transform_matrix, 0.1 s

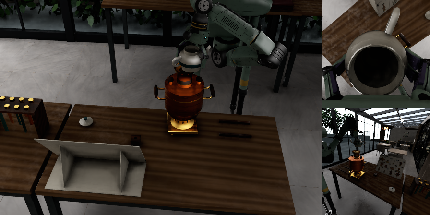R 530 -171 434, 22 -15 -96, -58 -81 -1, 111. Base. Camera 1811 -156 1243, -76 -9 -64, -11 99 0
matrix: 0.781 -0.585 0.220 0.530 -0.565 -0.811 -0.150 -0.171 0.266 -0.007 -0.964 0.434; gripper: 0.111
base: 0.000 0.000 0.000

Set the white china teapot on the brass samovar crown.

matrix: 0.648 -0.741 0.177 0.485 -0.717 -0.672 -0.188 -0.159 0.258 -0.005 -0.966 0.433; gripper: 0.101
